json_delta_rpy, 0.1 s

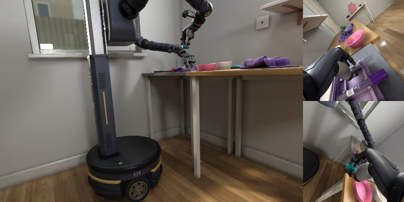R 357 -290 939, 2 32 -95, 6 94 33, 14, tips 15 31 125, 24 61 125, 6 60 126, -10 43 56, -22 42 51. L 550 -75 810, 4 -29 -96, -11 95 -29, 7, tips 15 -31 124, 15 -63 126, 6 -43 74, -10 -40 66, -22 -39 60. Base. Camera -304 -1181 807, 41 89 -17, 90 -43 -6

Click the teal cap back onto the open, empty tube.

{"right": {"grip": 0.00}, "left": {"grip": 0.02, "thumb": {"thumb_x": 0.0, "thumb_y": -1.0, "thumb_z": 0.0}, "index": {"index_x": 0.0, "index_y": 1.1, "index_z": 0.1}}}
